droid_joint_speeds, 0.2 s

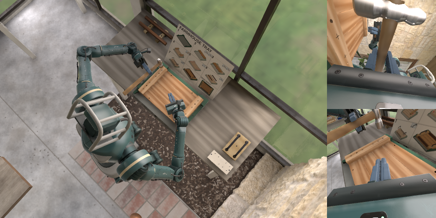R joints 26 25 -39 109 -109 49 -33, 454 39 97, 28 90 -35, 96 -30 0, 2. L joints 63 66 -89 84 0 74 -31, 437 222 145, -3 -100 2, -10 3 99, 23. Torso joints 405. Base. Camera 164 -443 1744, 12 26 -96, 80 -60 -6

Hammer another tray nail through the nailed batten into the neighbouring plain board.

[0.38, -0.59, -0.32, -0.65, 0.13, 0.07, -0.35, 1.00, -0.14, -0.44, -0.30, -0.61, -0.19, 0.01, 0.34, 0.99, 0.001, -0.001, 0.000, 0.00]
